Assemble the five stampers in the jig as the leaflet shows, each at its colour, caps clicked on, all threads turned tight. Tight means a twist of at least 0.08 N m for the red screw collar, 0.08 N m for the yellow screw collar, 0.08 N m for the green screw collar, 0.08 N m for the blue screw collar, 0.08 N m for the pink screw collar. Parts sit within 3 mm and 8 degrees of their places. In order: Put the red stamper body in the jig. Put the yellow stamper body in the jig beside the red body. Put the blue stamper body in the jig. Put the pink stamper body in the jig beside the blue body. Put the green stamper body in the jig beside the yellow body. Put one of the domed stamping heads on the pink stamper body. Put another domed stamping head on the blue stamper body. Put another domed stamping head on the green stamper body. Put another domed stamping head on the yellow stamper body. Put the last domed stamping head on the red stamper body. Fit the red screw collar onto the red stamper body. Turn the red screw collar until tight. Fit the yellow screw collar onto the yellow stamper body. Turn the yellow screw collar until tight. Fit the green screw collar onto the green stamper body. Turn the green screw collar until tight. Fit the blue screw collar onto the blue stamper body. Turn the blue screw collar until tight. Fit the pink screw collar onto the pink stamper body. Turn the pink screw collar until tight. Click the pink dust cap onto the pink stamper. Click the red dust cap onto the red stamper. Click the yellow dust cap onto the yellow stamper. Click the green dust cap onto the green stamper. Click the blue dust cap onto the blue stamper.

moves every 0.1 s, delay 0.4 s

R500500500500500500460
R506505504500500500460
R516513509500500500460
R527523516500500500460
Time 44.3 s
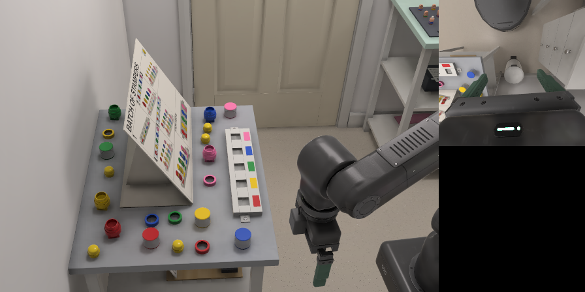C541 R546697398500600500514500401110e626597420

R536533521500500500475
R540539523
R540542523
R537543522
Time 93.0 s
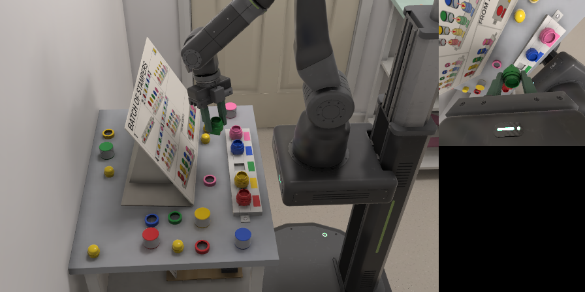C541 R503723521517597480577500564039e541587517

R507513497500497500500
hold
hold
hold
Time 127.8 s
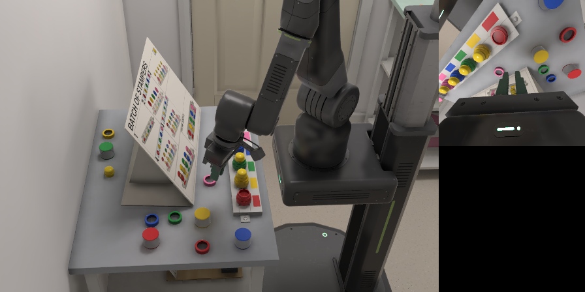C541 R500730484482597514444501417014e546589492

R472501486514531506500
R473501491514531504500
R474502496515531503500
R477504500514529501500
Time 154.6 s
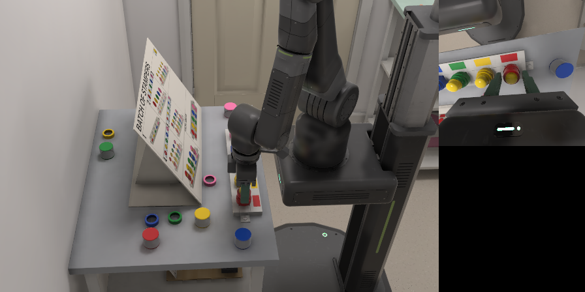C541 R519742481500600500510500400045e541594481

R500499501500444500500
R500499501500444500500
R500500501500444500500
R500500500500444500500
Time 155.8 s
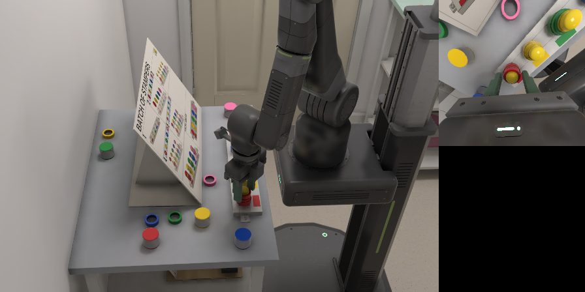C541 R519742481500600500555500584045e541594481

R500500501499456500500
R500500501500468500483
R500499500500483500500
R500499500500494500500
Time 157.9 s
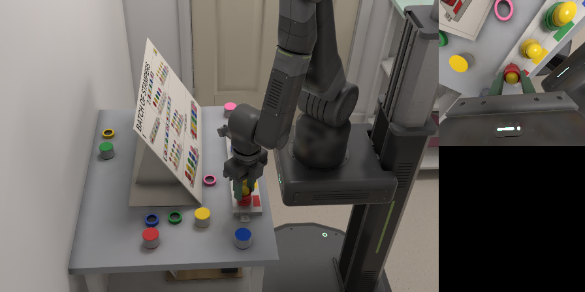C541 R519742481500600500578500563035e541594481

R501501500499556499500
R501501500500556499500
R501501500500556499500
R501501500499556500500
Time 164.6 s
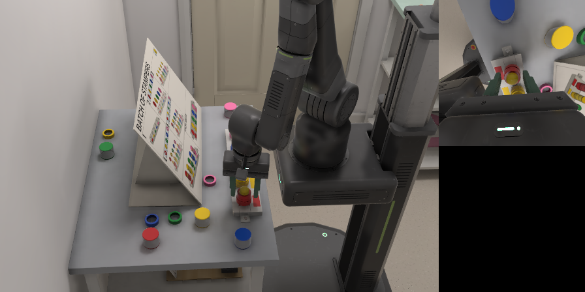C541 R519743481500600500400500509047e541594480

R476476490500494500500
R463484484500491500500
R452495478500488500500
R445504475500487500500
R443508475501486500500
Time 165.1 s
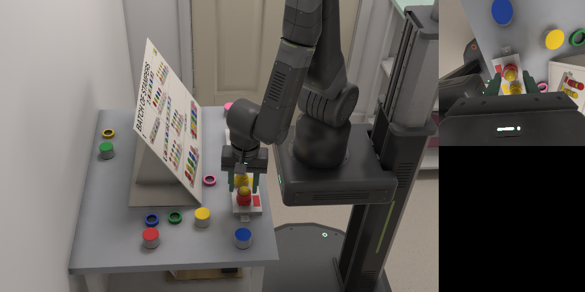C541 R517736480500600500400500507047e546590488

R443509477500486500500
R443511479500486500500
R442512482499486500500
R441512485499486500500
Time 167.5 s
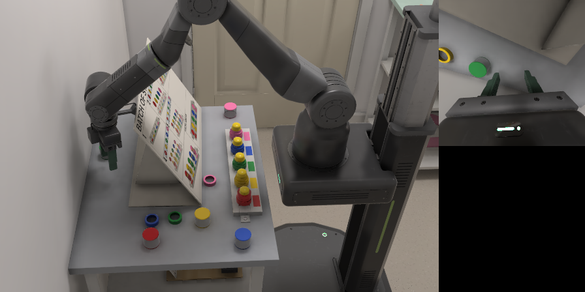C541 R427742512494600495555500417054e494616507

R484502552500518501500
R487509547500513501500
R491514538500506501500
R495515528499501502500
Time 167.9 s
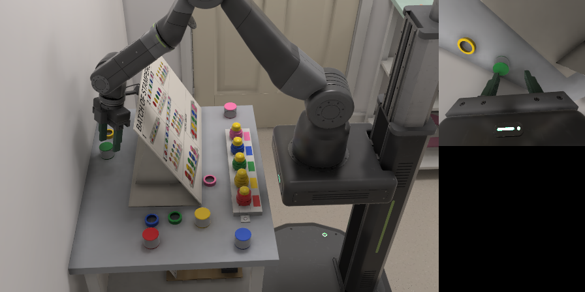C541 R425739528484597484569500428054e496614519

R498511517
R500504507500499501500
hold
hold
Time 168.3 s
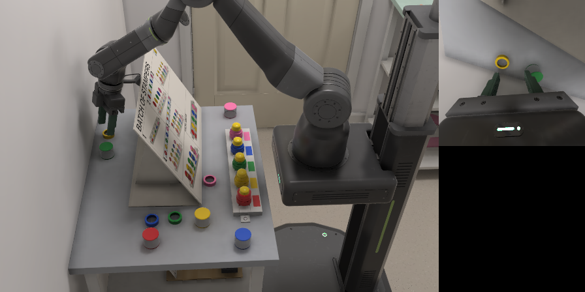C541 R418742548480597486554500416054e491620530

hold
hold
R501499498
hold
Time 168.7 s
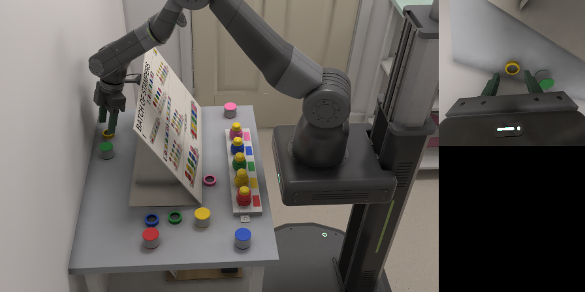C541 R418746552478597485555500417054e490622533

hold
hold
R501506499
R502513498
R502514498
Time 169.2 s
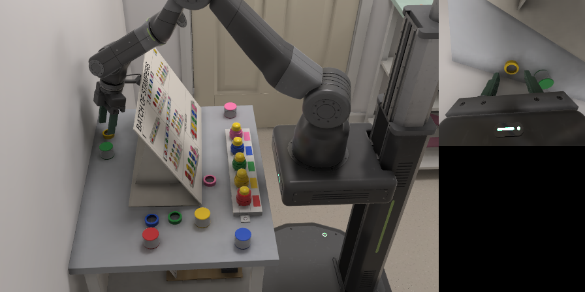C541 R418745552478597486555500417054e490622533

R501509499
R501505500
R501503500500500500474
hold
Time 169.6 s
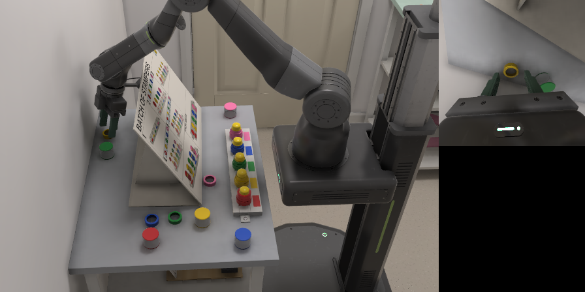C541 R418748551479597486555500417054e488624533

hold
hold
hold
hold
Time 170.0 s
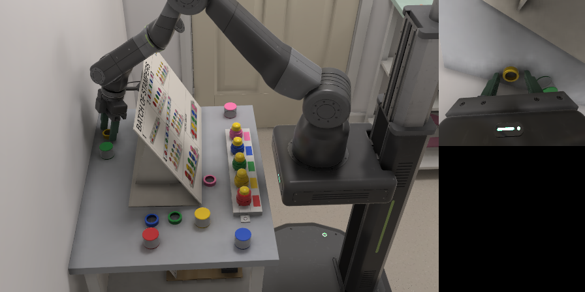C541 R418752551479597486555500417054e487625533

R501497499
R503486500500496500500
R507474500500490500500
R516466502501478500500
R522462503501467499500
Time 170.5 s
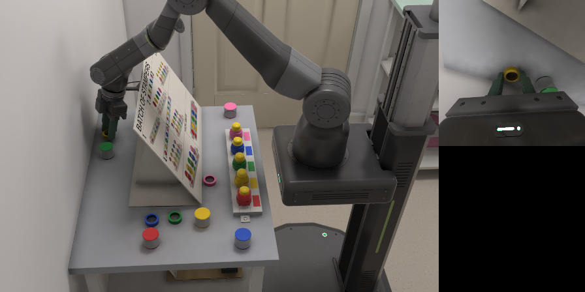C541 R418752551479597486555500417035e487625533

R521457504502465498500
R515452504503472497500
R506451501504490497500
R499452497503507498500
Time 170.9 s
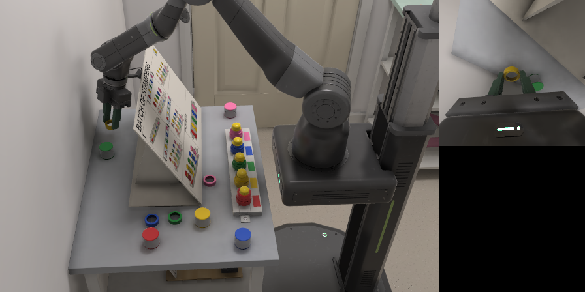C541 R422741552482597482573501432035e492620533

R498450493502517499500
R501448488501518499500
R509447479499503500500
R518448471498485501500
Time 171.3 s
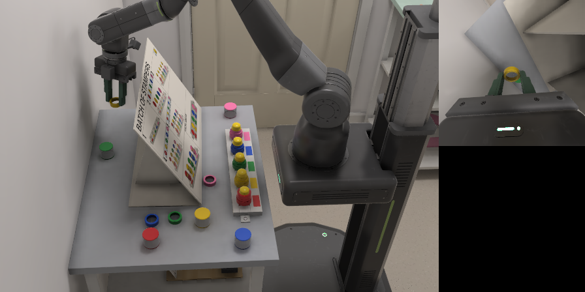C541 R427721553491598482589500455035e501611533

R526450468497470502500
R533454466497462501500
R540461467497459500500
R546469468498459500500
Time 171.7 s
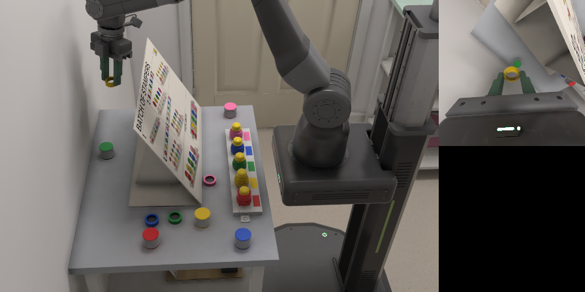C541 R429699547489598484583500445035e512602527

R551484471498461500500
R552500472498464499500
R551517473499466499500
R551529475500467499500
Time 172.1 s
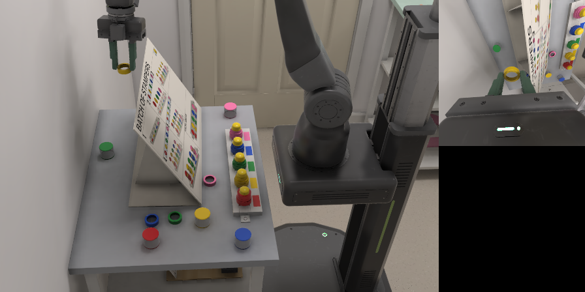C541 R443681533499597477600500496035e526593522

R550535476500468499500
R548537477499469500500
R547537478499471500500
R547538479500472500500
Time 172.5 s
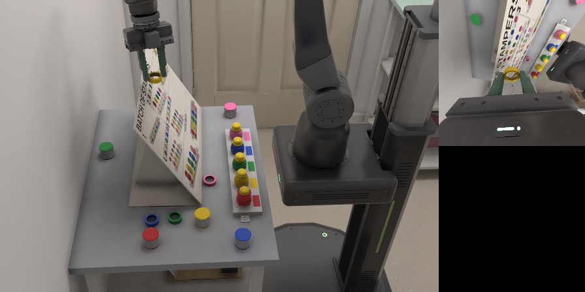C541 R465683521511597478588500547035e540587518

R546538479500472500500
R546538479500472500500
R546538480500473500500
R545539480500474499500
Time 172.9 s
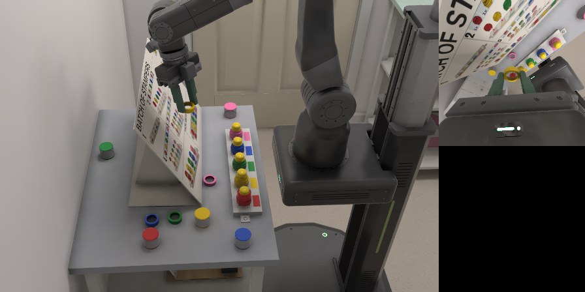C541 R486699512520597485559500581035e547586514

R541539482499476499500
R534537485499480500500
R524531491499486500500
R514524495500492500500
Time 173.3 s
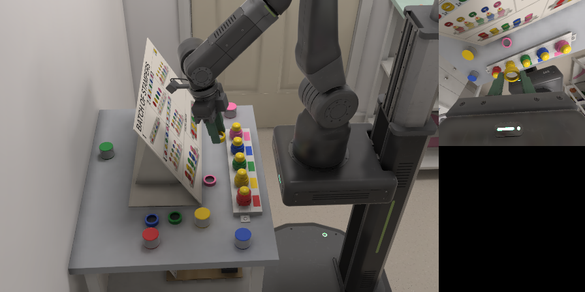C541 R505716503525597495522499598035e548586510

R506513498
hold
hold
hold
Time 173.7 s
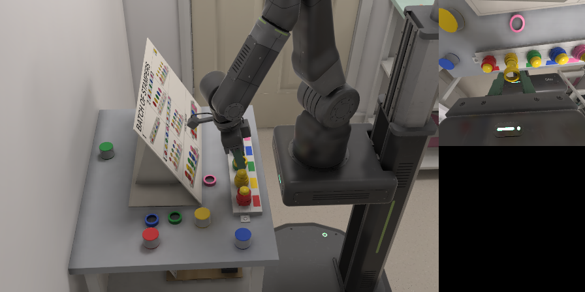C541 R518731498526597501495500600035e541588500

R500500500
hold
R500503501
R499509501
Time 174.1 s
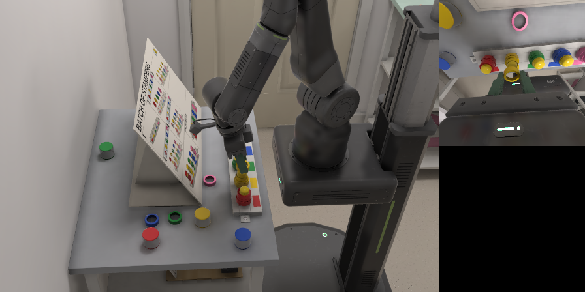C541 R519733497526597502494500600035e539590498

R499513501
R499513501
R500511501
R501508500
R501506500
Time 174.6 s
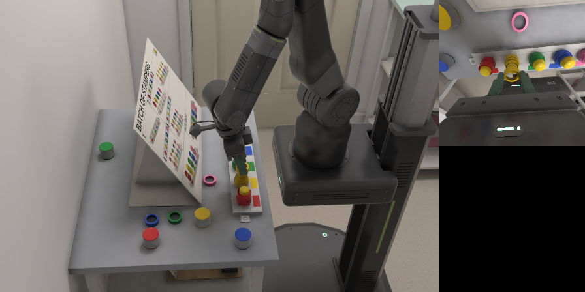C541 R519735497526597502494500600035e536591497

R501506500
R501506500
R501506500499500500504
hold
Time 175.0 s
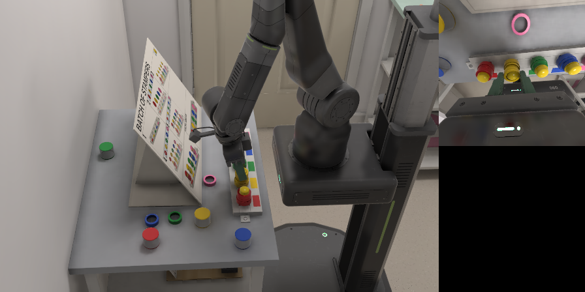C541 R519739498526597502494499600035e530594493

hold
hold
hold
R500503500499500500510
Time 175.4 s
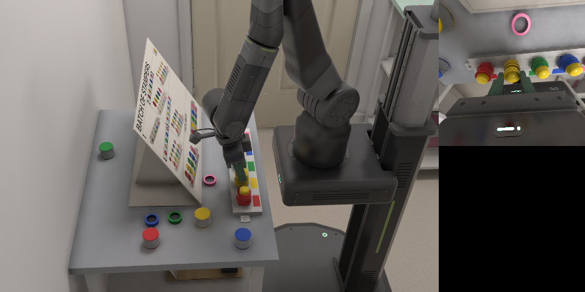C541 R519740498526597502494499600035e529595492

hold
hold
hold
R501499501500496503500
R500499501499490508500
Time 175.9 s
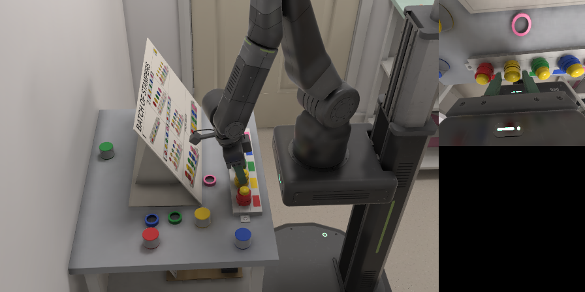C541 R519741498526597502494500600045e528595492

R500499500498485511500
R500500500497482513500
R500501500497482513500
R500500499497485511500
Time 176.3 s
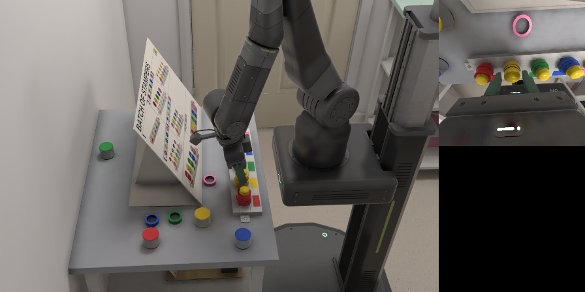C541 R519741498523597502490500599045e529595492

R500500499497490507483
hold
R500500500500499501500
hold
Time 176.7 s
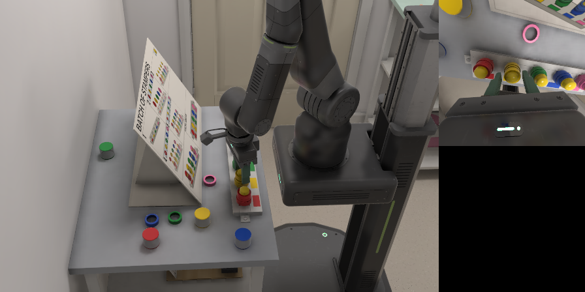C541 R518741497505600502465500594045e535593491

hold
R500500501
R500500501500509500500
R500501501500524500504
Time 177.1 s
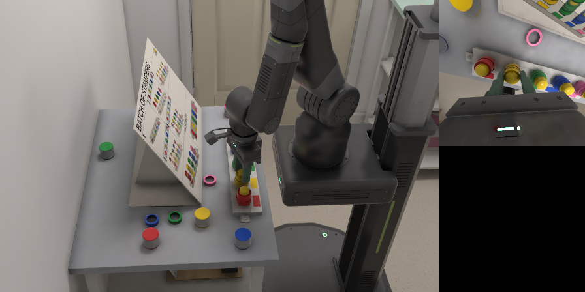C541 R518741497500600500459500591035e536592490

R500501501500538500500
R501501501500549500500
R501501501500554500500
R501501500500556500500
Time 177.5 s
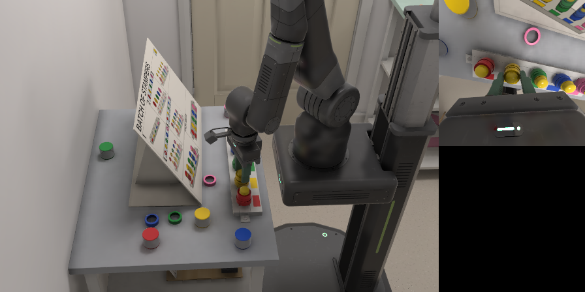C541 R518741497500600500468500595035e536592490

R501501500500556499500
R501501500500556499500
R500501500500556500500
R501501500500556500500
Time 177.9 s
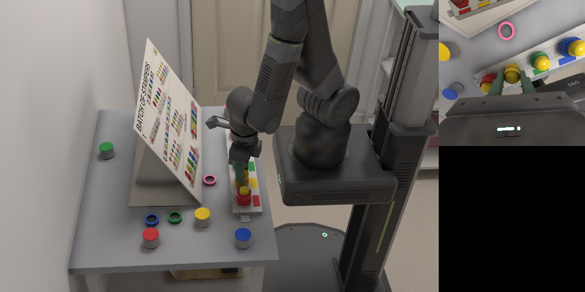C541 R518742497499600500538500592035e536592490

R501501500500556499500
R501501501500556499500
R502501501500557499500
R502501500500557500500
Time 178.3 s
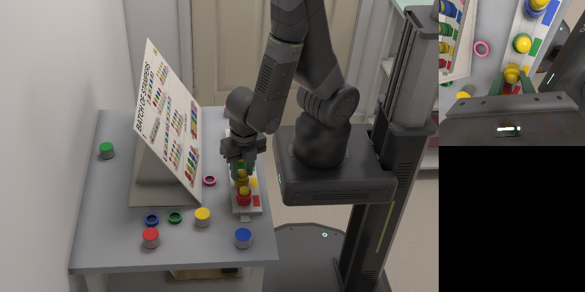C541 R518742497499600500594501535035e536592490

R502501500500556499500
R502501500499556499500
R502501499499556499500
R502501499499556499500
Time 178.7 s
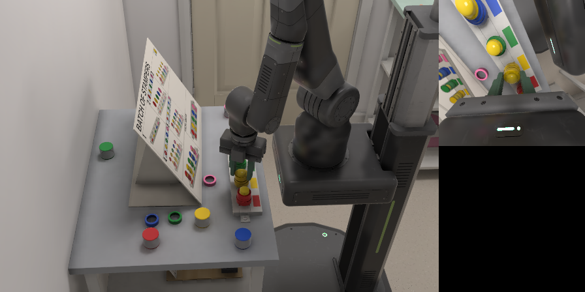C541 R518742497499600500589501455035e536592490

R502501499499556500500
R501501498499556500500
R501501498499556500500
R500500498498557500500
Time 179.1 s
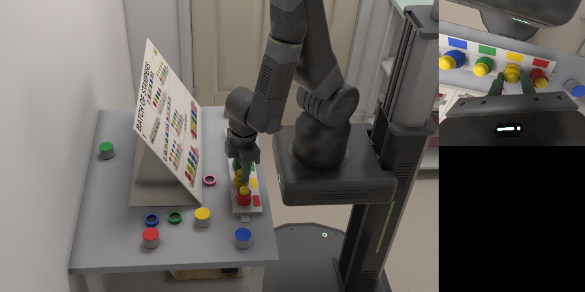C541 R518742498500600501528501404035e536593490

R500500498498556501500
R500500498499556501500
R500500499499556501500
R500500499499556500500
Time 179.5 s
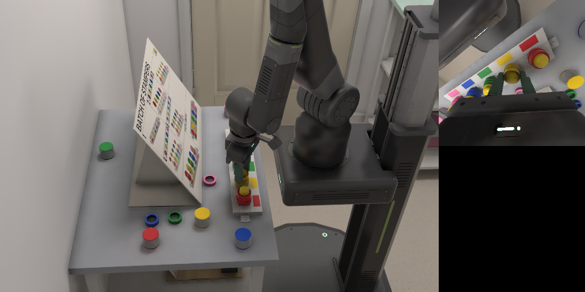C541 R518742498500600501449501414035e535593489

R500501499499556500500
R500501499500556500500
R500500500500550500500
R500500500500539500500
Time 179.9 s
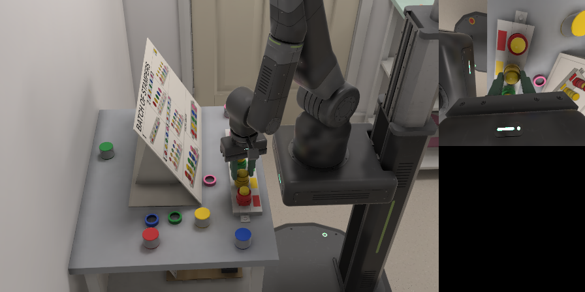C541 R518742498500600500402500480035e535593490

R501500500500525500500
R501500500500511500500
hold
hold
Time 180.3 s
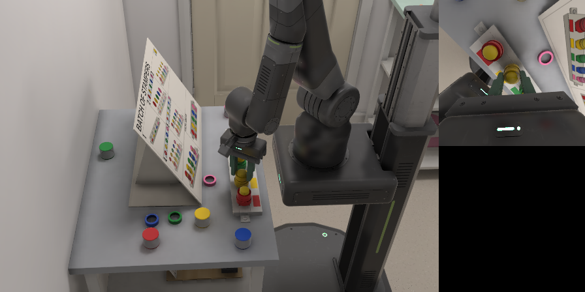C541 R518742497500600500415500553035e535593490

R500500500499500500510
hold
hold
hold
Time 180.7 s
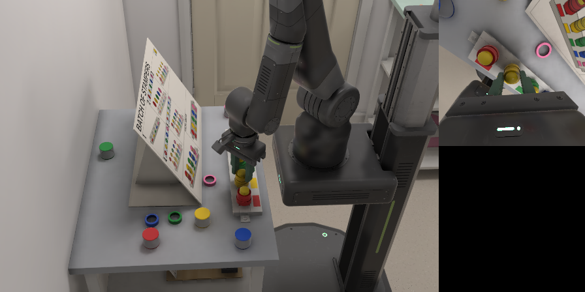C541 R518742497500600500424500565035e535593490

hold
hold
R501500500500497500500
R501500500500484500500
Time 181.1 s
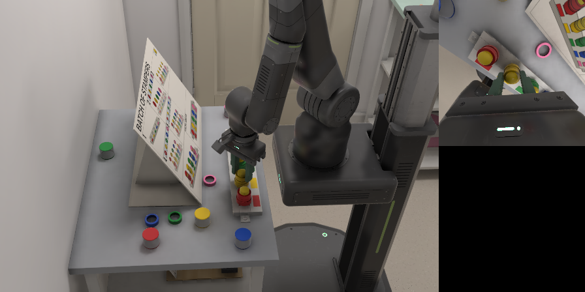C541 R518742497500600500424500565044e535593490

R500500500500468500500
R500499501500455500500
R500499501500448500500
R501500500500445500500
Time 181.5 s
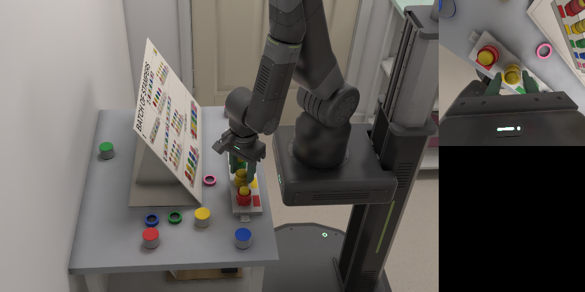C541 R518742497500600500422500562045e535593490

R501500500500445500500
R500500500500445500500
R500500501500444500500
R500500501500444500500
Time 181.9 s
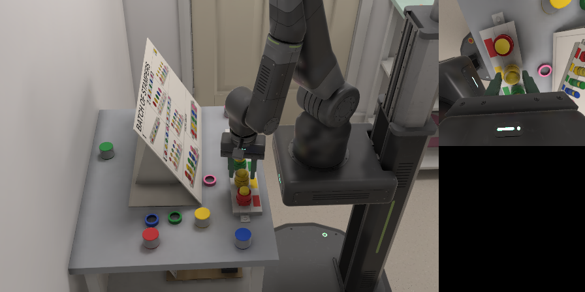C541 R518742497500600500400500499045e535593490

R500499500500444500500
R500499500500444500500
R501500500500444500500
R501500501500445500500
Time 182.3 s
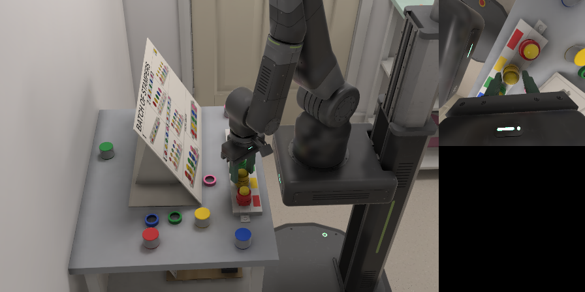C541 R518742497500600500432500426045e535593490

R500500501500445500500
R500500501500444500500
R500500500500444500500
R500500500500444500500
